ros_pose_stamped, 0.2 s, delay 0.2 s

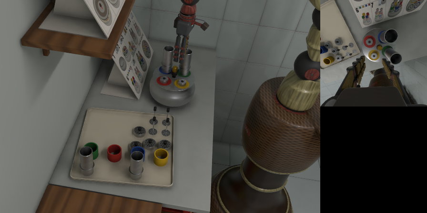R 523 -192 285, -2 0 -100, -52 -86 1, 57. Camera 883 1023 1168, -17 -70 -69, -98 15 9
pose: {position: {x: 0.5230, y: -0.1925, z: 0.2853}, orientation: {x: 0.963, y: -0.268, z: -0.010, w: 0.001}}
gripper: {position: 0.0573}

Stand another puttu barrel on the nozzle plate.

pose: {position: {x: 0.5765, y: -0.1031, z: 0.2664}, orientation: {x: 0.966, y: -0.258, z: -0.011, w: 0.001}}
gripper: {position: 0.0623}
